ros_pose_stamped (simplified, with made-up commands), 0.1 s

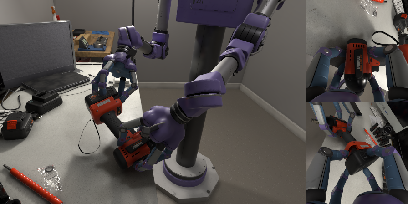R 635 -225 138, 74 15 -65, 11 -99 -10, 68, tips 0 -45 178, 52 0 178, 0 42 176, -39 0 178. L 745 -61 51, 11 -60 -79, 43 -69 58, 73, tips 0 51 178, 46 -9 176, 19 -41 172, -49 -5 176. Camera 1173 144 466, -83 -31 -46, -39 92 7
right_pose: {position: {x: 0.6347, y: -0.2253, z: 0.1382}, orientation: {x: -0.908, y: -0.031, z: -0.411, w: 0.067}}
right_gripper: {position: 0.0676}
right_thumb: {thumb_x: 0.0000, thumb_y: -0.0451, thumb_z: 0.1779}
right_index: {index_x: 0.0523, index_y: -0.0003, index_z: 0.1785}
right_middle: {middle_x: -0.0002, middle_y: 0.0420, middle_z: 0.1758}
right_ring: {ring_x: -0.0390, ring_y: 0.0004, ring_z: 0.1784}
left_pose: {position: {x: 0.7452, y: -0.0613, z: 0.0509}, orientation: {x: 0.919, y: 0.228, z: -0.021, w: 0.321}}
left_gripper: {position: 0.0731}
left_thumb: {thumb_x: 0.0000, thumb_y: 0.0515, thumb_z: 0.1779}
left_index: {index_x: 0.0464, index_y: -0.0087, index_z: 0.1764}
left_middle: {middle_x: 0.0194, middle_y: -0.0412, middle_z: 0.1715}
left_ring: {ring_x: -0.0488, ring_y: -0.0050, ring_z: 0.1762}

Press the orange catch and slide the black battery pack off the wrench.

right_pose: {position: {x: 0.6306, y: -0.2217, z: 0.1411}, orientation: {x: -0.909, y: -0.037, z: -0.406, w: 0.088}}
right_gripper: {position: 0.0529}
right_thumb: {thumb_x: 0.0000, thumb_y: -0.0132, thumb_z: 0.1625}
right_index: {index_x: 0.0083, index_y: -0.0013, index_z: 0.1565}
right_middle: {middle_x: 0.0011, middle_y: 0.0045, middle_z: 0.1581}
right_ring: {ring_x: 0.0020, ring_y: -0.0044, ring_z: 0.1524}
left_pose: {position: {x: 0.7501, y: -0.0615, z: 0.0550}, orientation: {x: 0.905, y: 0.259, z: -0.025, w: 0.336}}
left_gripper: {position: 0.0583}
left_thumb: {thumb_x: 0.0000, thumb_y: 0.0231, thumb_z: 0.1660}
left_index: {index_x: 0.0093, index_y: 0.0000, index_z: 0.1586}
left_middle: {middle_x: 0.0003, middle_y: -0.0119, middle_z: 0.1613}
left_ring: {ring_x: -0.0117, ring_y: -0.0001, ring_z: 0.1602}
